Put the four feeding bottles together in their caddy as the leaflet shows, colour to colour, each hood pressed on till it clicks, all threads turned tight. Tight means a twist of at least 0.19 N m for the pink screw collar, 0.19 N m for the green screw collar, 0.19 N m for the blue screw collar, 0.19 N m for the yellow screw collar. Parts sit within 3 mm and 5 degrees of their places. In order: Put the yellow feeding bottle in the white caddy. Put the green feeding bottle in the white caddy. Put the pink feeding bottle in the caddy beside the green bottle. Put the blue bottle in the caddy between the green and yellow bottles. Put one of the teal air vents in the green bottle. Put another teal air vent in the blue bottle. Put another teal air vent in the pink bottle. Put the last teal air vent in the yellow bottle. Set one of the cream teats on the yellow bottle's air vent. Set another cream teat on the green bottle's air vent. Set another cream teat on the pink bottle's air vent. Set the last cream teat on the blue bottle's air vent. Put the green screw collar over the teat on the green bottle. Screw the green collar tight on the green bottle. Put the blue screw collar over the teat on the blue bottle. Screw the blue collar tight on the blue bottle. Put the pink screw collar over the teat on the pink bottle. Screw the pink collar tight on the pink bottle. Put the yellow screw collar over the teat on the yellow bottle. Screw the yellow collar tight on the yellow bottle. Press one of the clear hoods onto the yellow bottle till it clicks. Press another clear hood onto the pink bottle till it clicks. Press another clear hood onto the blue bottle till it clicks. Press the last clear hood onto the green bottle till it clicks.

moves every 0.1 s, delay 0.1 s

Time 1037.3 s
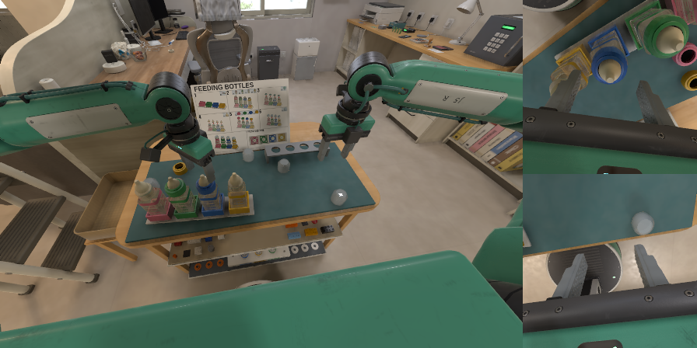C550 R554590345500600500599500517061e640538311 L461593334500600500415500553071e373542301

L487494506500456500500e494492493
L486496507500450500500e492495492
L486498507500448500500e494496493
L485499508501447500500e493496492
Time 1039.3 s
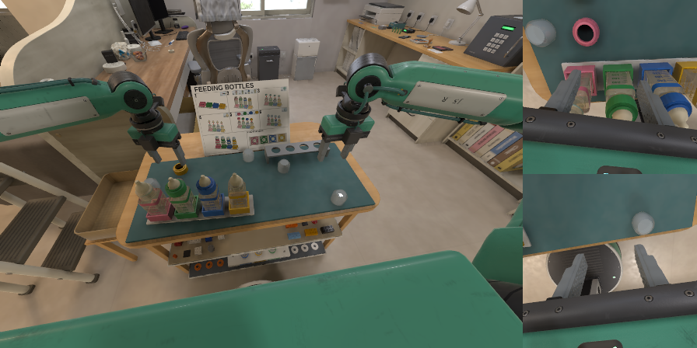C550 R554590345500600500599500517061e641539311 L431601350500600500600500498071e362537288

L485533508500447500500e498512501
L485536508500447500500e499514502
L486536508501448500500e499515502
L487534507501450500500e500515503
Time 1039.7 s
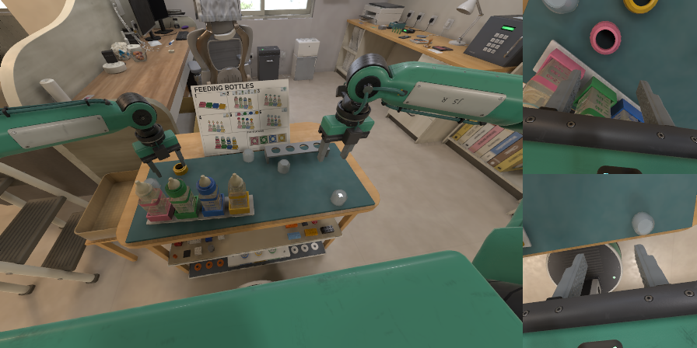C550 R554591345500600500599500517061e641539311 L425615354500600500573500568071e361542288

L487531506500454500500e501513504
L490523505500464500500e501510503
L494515503501477500500
L497507501501488500500
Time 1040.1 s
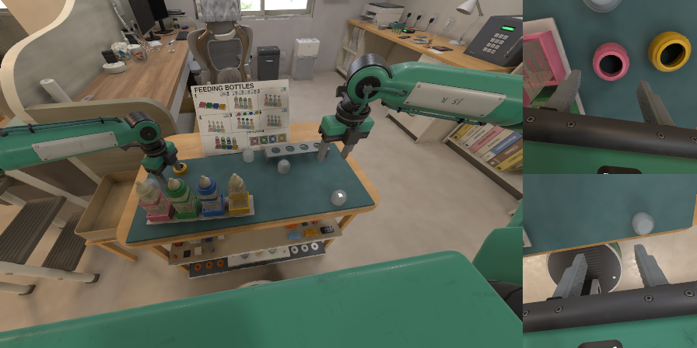C550 R554591345500600500599500517061e641539311 L420628357500600500517500599071e361547289

hold
hold
hold
L501512499
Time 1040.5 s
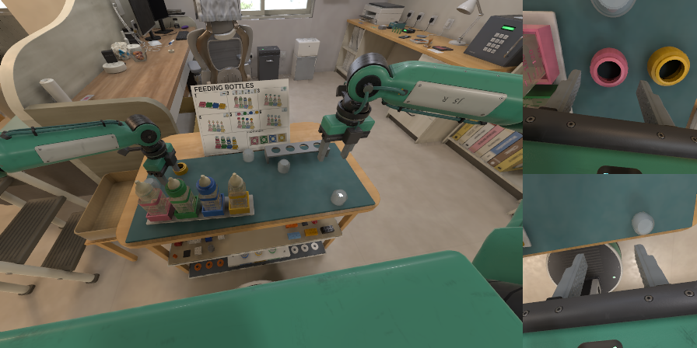C550 R554590345500600500599500517061e641539311 L419630357500600500506500600071e361548289

L500524499
L500529498
L499524499
L500514499
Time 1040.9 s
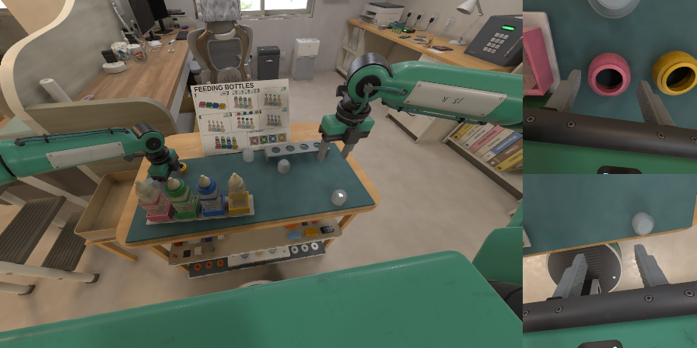C550 R554590345500600500599500517061e641539310 L419638357500600500507500600071e362552290

L500505499500500500480
hold
hold
hold
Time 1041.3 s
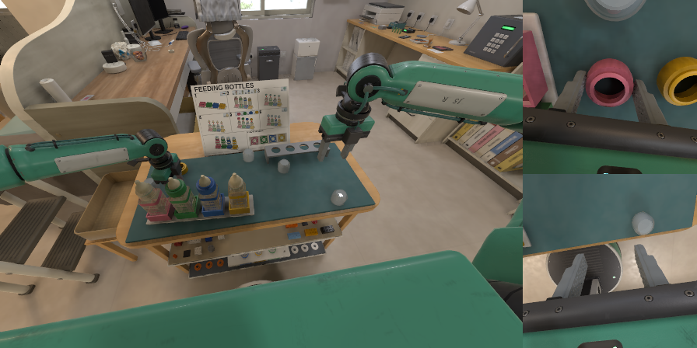C550 R554590345500600500599500517061e641539311 L419642357500600500507500600055e362554290

L500497499
L500488499e501493501
L500477499e499487498
L500462499e498482496
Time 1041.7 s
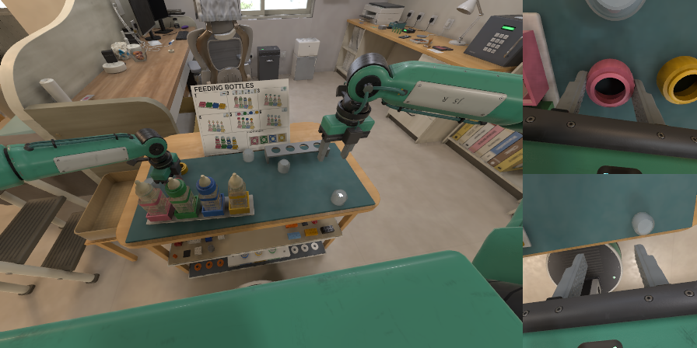C550 R554591345500600500599500517061e641539310 L419641357500600500507500600055e362553290

L500450497e496479492
L499442493500499500500e495476489
L499441488500497500500
L498443482500494500500
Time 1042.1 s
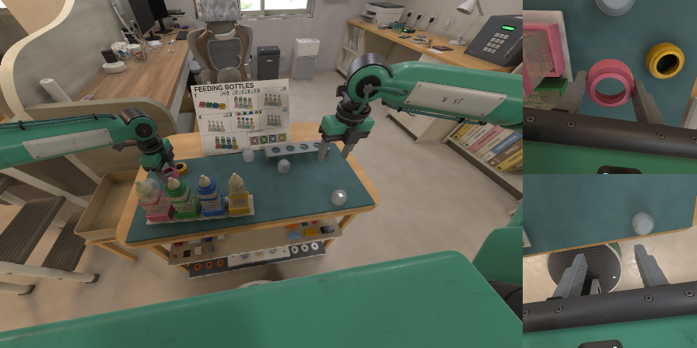C550 R554590345500600500599500517061e641539310 L419621356500600501506499600055e360544286

L498446475499493500500
L497449469499491500500e490481477
L497454465499489500500e489483474
L497469460500488500500e488490472
